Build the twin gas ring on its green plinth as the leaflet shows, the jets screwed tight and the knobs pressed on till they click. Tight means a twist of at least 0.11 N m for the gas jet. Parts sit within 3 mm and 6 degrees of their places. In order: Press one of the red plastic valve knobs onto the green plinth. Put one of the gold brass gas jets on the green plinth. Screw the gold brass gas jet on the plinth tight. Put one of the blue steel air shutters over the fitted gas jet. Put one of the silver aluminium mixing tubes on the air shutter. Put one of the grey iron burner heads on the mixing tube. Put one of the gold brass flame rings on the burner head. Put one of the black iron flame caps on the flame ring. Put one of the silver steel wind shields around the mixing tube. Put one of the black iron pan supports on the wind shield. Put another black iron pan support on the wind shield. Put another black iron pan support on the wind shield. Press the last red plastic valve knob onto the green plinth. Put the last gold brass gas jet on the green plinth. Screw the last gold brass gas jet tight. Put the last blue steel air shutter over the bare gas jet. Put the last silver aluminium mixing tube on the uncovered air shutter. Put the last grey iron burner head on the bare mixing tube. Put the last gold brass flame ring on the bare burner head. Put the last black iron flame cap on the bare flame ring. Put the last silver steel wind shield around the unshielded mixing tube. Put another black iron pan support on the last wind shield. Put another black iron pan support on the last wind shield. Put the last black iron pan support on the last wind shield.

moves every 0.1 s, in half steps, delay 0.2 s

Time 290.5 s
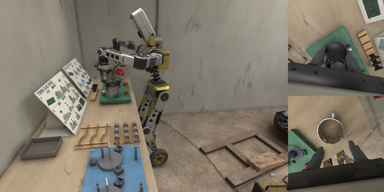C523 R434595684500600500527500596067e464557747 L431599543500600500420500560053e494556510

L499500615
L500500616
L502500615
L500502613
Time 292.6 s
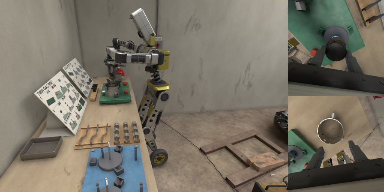C523 R434595684500600500527500596067e464557747 L431607614500600500420500560053e462556548

L500510500
L500510500
L500506500
hold
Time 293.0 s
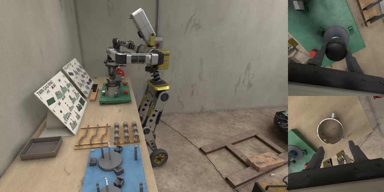C523 R434595684500600500527500596067e464557747 L431609614500600500420500560053e462557548

L500498500
hold
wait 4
L500500500500500500518
hold
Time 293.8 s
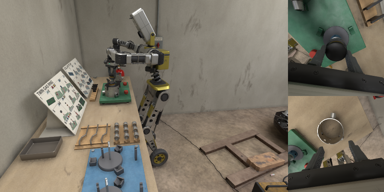C523 R434595684500600500527500596067e464557747 L431610614500600500420500560053e462557548

hold
hold
R499502499500500500460 L500494500
R498504496500500500460 L500480500
R496506493500500500460 L504466493
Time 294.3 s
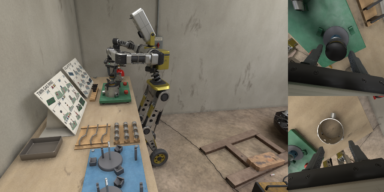C523 R434595684500600500527500596067e464557747 L431610614500600500420500560071e462557548

R494510489500502500490 L516458477
R493512487 L530458454
R491514483500502500500 L543464431
R490516482 L551474417
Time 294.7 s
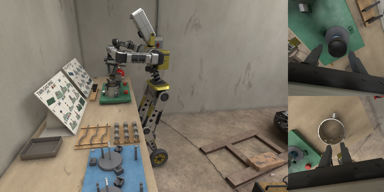C523 R433597683500600500528500596023e463556747 L433603611500600500420500560071e463554546

R490520479500504500500 L556482412
R488522478 L556486412
R485526475500504500500 L556488412
R485528475500506500500 L556490412499498499500
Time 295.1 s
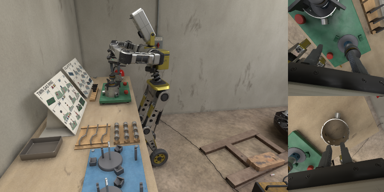C523 R431600679500600500529500596023e459556744 L442597597499600500420499560071e473552529

R485528475 L557492411
R487526476499504501500 L557490411
R487524479499504501500 L557490411e602502445
R490524482500504500500 L557492411
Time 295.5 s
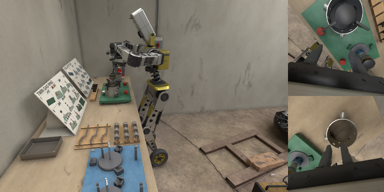C523 R428606674500600501533499594023e453556741 L455595576499600500420499559071e489554514

R490522485500504500500 L557492411
R493520487 L556494412
R494518489500502500500 L554498416499498499500
R494516492 L549502425
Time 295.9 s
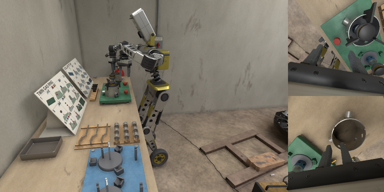C523 R425611669500600500536500593023e449556737 L467593557499600500420499559071e512555503

R497514494 L541506437
R498512496 L530512451
R499510499 L519516468
R499508499500502500500 L509516484
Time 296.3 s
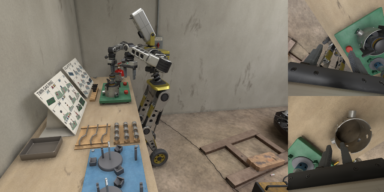C523 R424615668500600500537500593023e447557736 L478593541499600500419500559071e534558500

R500504500 L503508494
L501502499
hold
hold
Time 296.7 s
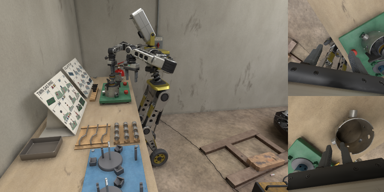C523 R424617667500600500537500593023e447558735 L480596536500600500419500559071e540559501

R500512500
R500524500
R500536500e497502497
R500540500
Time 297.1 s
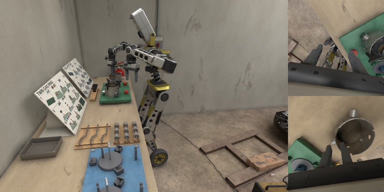C523 R424618667500600500537500593023e447558735 L480596536500600500419500559071e541559501

R500538500
R500532500
R500522500
R500516500
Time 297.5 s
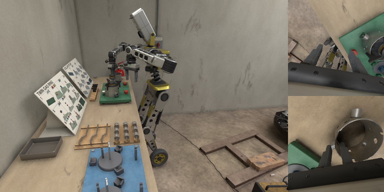C523 R424625667501600500537499593023e446559735 L480596536500600500419500559071e541559501

hold
R500504500
hold
R500500500500500500476
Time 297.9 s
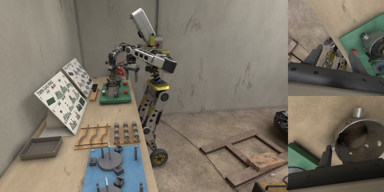C523 R424629667500600500537499593023e446561734 L480596536500600500419500559071e541559501

hold
hold
hold
hold
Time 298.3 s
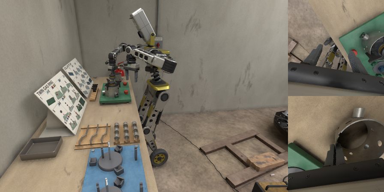C523 R424629667500600500537500593003e446561734 L480596536500600500419500559071e541559501

hold
R500484500
R501464499
R501440496500496500500
R504418490501488501500
R512408473501476501500
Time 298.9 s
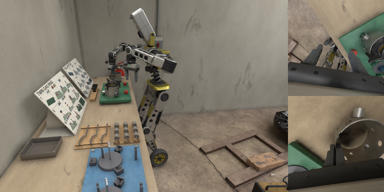C523 R424626667500600500537500593003e446560735 L480596536500600499419500559071e541559501

R520408453501466499500
R526416434501460499500e460452449
R530426421500460500500
R533438413501460501500
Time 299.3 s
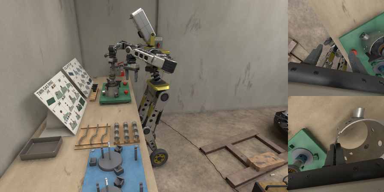C523 R427608661500600500522500598003e444554732 L480596536500600499419500559071e540559501

R534448409501458499500
R533454404501458499500
R530458402500460500500
R525462397500462500500e476466392
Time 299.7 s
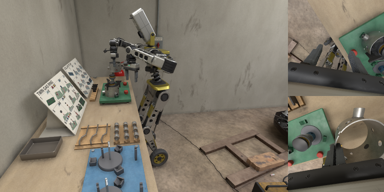C523 R432595646500600500495500600003e434545715 L480596536500600499419500559071e540559501

R517470395500466500500e484470391
R504482391500478500500e490482391
R494498393500490500500e496494394
R490530411
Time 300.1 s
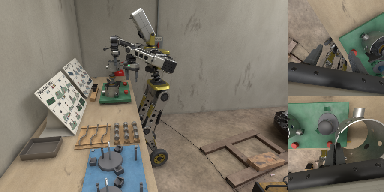C523 R439586621500600501464500593003e428538692 L480596536500600499419500559071e540559501

R490562435
R492586468499500501500
R495598490
R499592501
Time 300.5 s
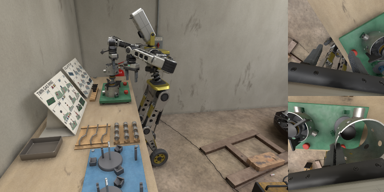C523 R438590603501600501459500591003e427540673 L480596536500600499419500559071e540559501

R499574504
R499552501
R500536503
R501518501
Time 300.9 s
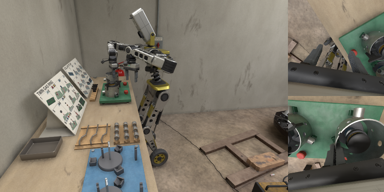C523 R437611600500600499459501591003e425550672 L480596536500600499419500559071e540559501

hold
R499498501
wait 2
R500500500
R500502500503502503500
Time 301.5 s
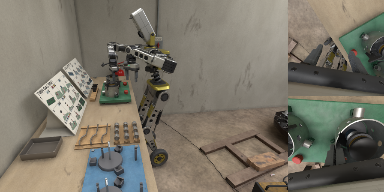C523 R437616601500600500459501591003e424553672 L480596536500600500419500559071e541559501

R501504501
R501506501
R500510500
R500510500
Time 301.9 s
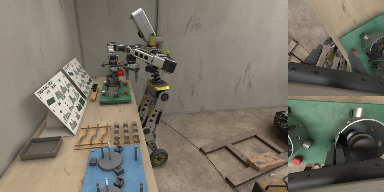C523 R437617601499600500460499592003e425553671 L480596536500600500419500559071e541559501

R500508500
R500506500
hold
hold
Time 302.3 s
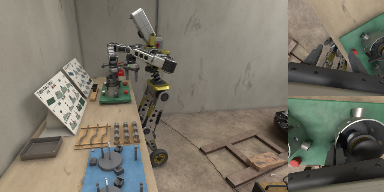C523 R437619601500600500460499592003e424554671 L480596536500600500419500559071e541559501

R500498500
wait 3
R500500500500500500515
R500500500500500500509
hold
hold
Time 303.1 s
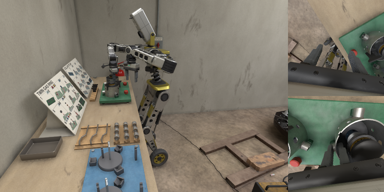C523 R437619601500600500460500592018e424554671 L480596536500600500419500559071e541559501

R500498500
R500486500
R500468500
R497444500500508500500
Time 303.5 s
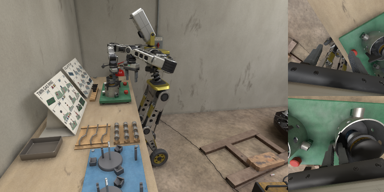C523 R437619601500600501460499592012e424554671 L480596536500600500419500559071e541559501

R493430499500518500500
R480434495500536500500
R466450490500554500540
R454472484500562500540
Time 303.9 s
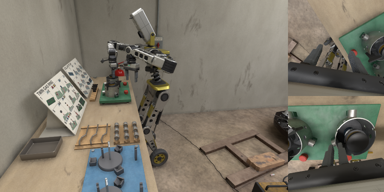C523 R436607600499600500469500595012e425549672 L480596536500600500419500559071e541559501

R447492483500562500540
R446508482500560500500
R446516482500560500500
R447522483500562500500
